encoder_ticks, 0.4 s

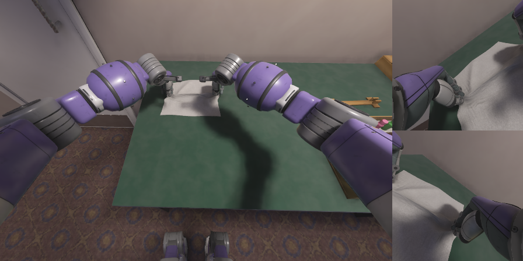R joints 84 20 -69 68 31 -60 51, 660 -87 809, 1 0 -100, 100 0 1, 0, tips 14 40 122, 22 45 124, 6 45 124, -13 47 122. L joints 85 25 -70 69 34 -58 50, 660 121 809, 0 0 -100, -100 0 0, 0, tips 16 -41 125, 24 -52 126, 3 -46 124, -13 -47 121. Torso joints 427. Base. Head 0 58. Camera 157 0 1294, 53 0 -85, 0 -100 0
3004,2281,1267,2816,2400,1366,2626,0,14,40,122,22,45,124,6,45,124,-13,47,122,3013,2335,1249,2838,2436,1388,2616,0,16,-41,125,24,-52,126,3,-46,124,-13,-47,121,427,0,0,2048,2047,2708

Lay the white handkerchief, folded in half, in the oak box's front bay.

3020,2292,1278,2848,2412,1332,2621,0,18,59,114,19,34,118,5,43,121,-13,51,122,3028,2346,1259,2869,2448,1354,2612,0,19,-72,110,19,-34,118,5,-39,120,-13,-47,121,427,0,0,2048,2048,2708
